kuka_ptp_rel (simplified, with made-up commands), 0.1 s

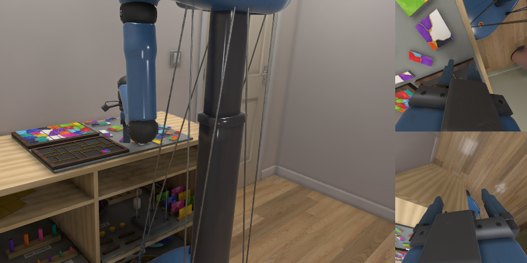R joints 52 30 84 0 -114 0, 403 -624 131, 0 0 -100, -78 -62 0, 94. L joints -24 -20 133 -1 -112 -102, 279 131 61, 0 1 -100, -81 58 0, 36. Torso joints 727. Base. Camera -867 860 532, 68 -67 -30, -69 -72 6

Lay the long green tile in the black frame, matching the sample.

L: PTP_REL {A1 -4.91, A2 2.63, A3 -2.21, A4 0.08, A5 -0.53, A6 -3.95}
